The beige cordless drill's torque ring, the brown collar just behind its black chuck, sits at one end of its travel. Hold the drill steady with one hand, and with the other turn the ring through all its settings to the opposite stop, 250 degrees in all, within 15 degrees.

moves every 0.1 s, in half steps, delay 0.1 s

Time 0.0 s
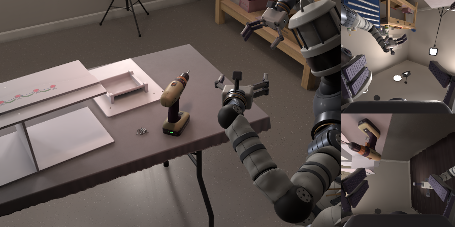C536 R576685610438553442567498426120e662698658 L553676535530507595405506529120e566698426

hold
L499502503500498504500
L496506506500496511500
L492514514500494522500
L490524523500488534500
L486532531501484547500
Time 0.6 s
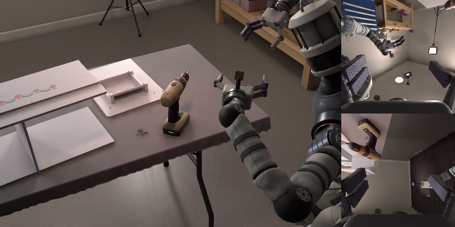C536 R576685610438553442567498426120e662698658 L551679538523511597403491525120e566697427

L483536534498482556500
L479538536493484560500
L478540538491484561500e486488514
L478540538489484560500e481490518
L480540538486486559500e481484518
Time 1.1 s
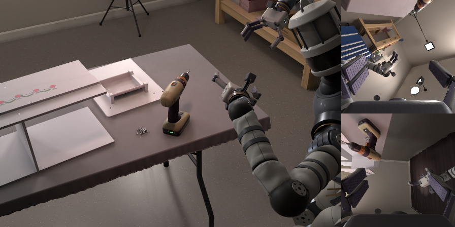C536 R576685610438553442567498426120e662698658 L546688547503522598416448514120e564695428

L479540536482488560500e480476525
L479542536481488561500e477474530
L479540536478490560500e472474539
L479538536475490559500e468474544
L478538536473492558500e461480556
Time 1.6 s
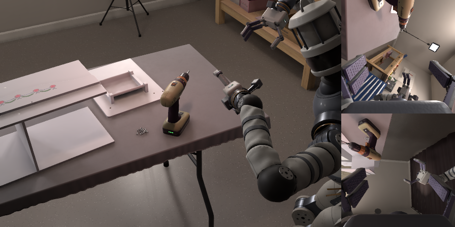C536 R576685610438553443567498426120e662698658 L541700558476534591458412522120e556688438

L478538536470492556500e460480564
L478538536468494555500
L477538535465494554500
L477538535462494551500
L477540535459496550460
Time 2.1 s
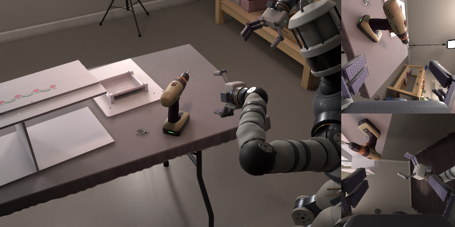C536 R576685610438553443567498426120e662698658 L535709566456542579497411545120e549683452

L477540535458498548500
L475538535456498547500
L474538533453498544500
L474540533450498543500
L476538533450498538500
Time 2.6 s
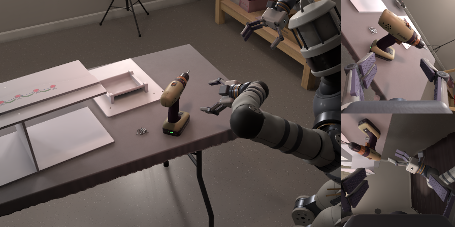C536 R576685610438553443567498426120e661698658 L528720576435548559531446578080e546672482

L475538531448500537500
L474538532445500534500
L471538530444500532500
L474534527446500527500
L476530522450500521500
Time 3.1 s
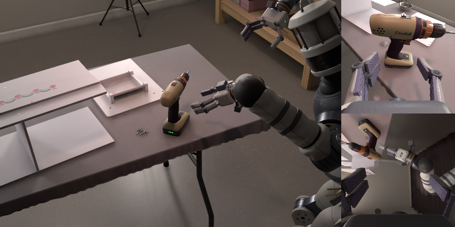C536 R576685610438553443567498426120e661698658 L521730584421549537540495591080e551668503

L481522518462500517500
L487516511474500510500
L493508505487500505500
L496504501
hold
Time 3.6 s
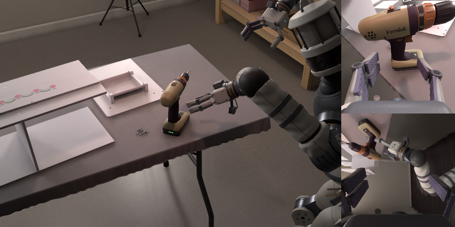C536 R576685610438553443567498426120e662698658 L518734587416549525539522589080e557669517

hold
hold
L490506502
L477512507
L459524511
L446532514
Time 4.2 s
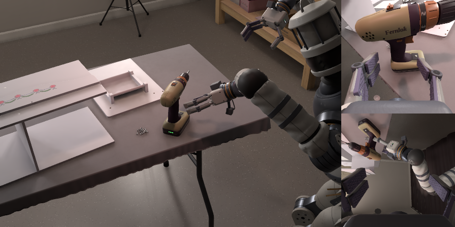C536 R576685610438553442567498426120e662698658 L514736588416549525539522589080e556671518

L440534517
L442532516
L448530516e484538508
L454528513e484540508
L465520509
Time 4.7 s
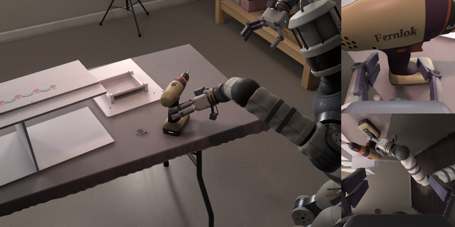C536 R576685610438553443567498426120e662698658 L500744592416549524539522589080e552680521

L477512507
L491506504
hold
L500500500
hold
hold
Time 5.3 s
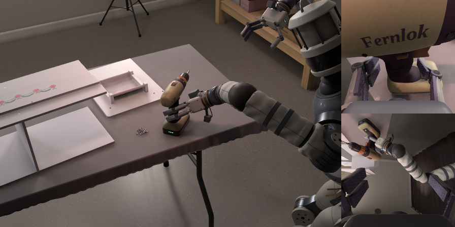C536 R576685610438553442567498426120e662698658 L495747594416549525539522589080e550684522

L500500500500500500460
L500500500500500500460
L500500500500500500460
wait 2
L500500500500500500460
L499500498498500501460
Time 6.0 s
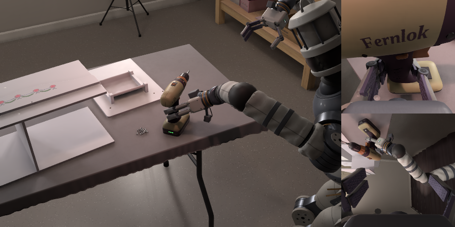C536 R576685610438553442567498426120e662698658 L496747594416549525540522589046e550684521

L499500498498500501490
R498502501501500502460 L499496498498500501490
R494508502502498506460 L500490500498500501490
R487516505502498512460 L499476498
R480526510506496521500 L499456498498502501500
R475534512509496529500 L497448499503508501500
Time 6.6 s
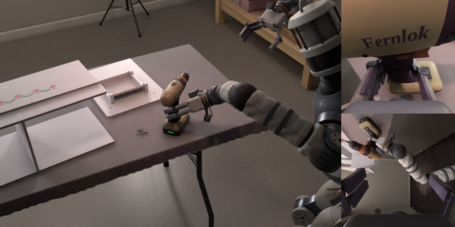C536 R574688611435550442568503427115e664701658 L495745593417550524540524589046e551682521

R471542513508496533463 L501452497504518500500
R465546514510496537500 L500470494504526500500
R463548514512498538500 L498482494503528501500
R463548514514500537500 L497492493502526499500
R463546514514500537500 L500494494502526499500
